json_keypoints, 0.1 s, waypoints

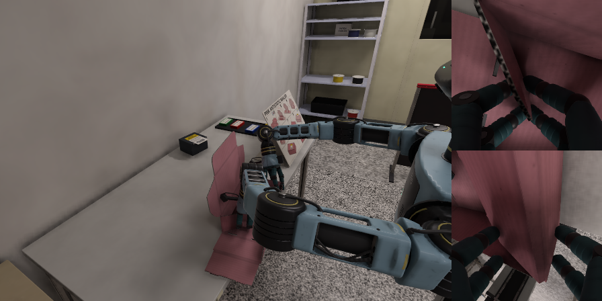R 512 -100 883, -43 42 -80, 5 -87 -48, 57, tips 18 -36 131, 19 37 131, -19 36 131, -19 -36 131. L 544 95 839, 12 4 -99, 48 -88 2, 0, tips 20 2 128, 19 -11 129, -19 -4 130, -19 5 130. Base. Camera 201 662 1501, 51 -72 -48, -83 -56 -5
{"right": {"points": [562.7, -150.2, 979.7, 509.6, -66.5, 902.0, 513.6, -133.5, 864.9], "thumb": [18.4, -35.9, 131.2], "index": [18.6, 37.0, 131.4], "middle": [-18.6, 36.2, 131.2], "ring": [-18.6, -35.5, 131.1]}, "left": {"points": [529.2, 89.7, 958.4, 548.5, 86.1, 839.6, 538.9, 103.6, 839.1], "thumb": [19.7, 2.5, 128.0], "index": [18.6, -10.6, 128.6], "middle": [-18.6, -4.3, 129.7], "ring": [-18.6, 5.1, 130.0]}, "base": [0.0, 0.0, 0.000]}

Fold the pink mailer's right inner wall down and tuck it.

{"right": {"points": [568.6, -131.9, 986.8, 523.6, -65.6, 892.4, 531.8, -121.4, 869.1], "thumb": [18.4, -35.9, 131.1], "index": [18.6, 33.0, 131.4], "middle": [-18.6, 36.5, 130.4], "ring": [-18.6, -36.1, 131.2]}, "left": {"points": [527.4, 89.3, 943.6, 546.1, 87.4, 824.6, 536.7, 105.0, 824.6], "thumb": [18.5, -12.3, 119.4], "index": [18.6, 14.6, 114.2], "middle": [-18.6, 24.7, 110.0], "ring": [-18.6, -25.7, 109.3]}, "base": [-0.4, 0.0, 0.000]}
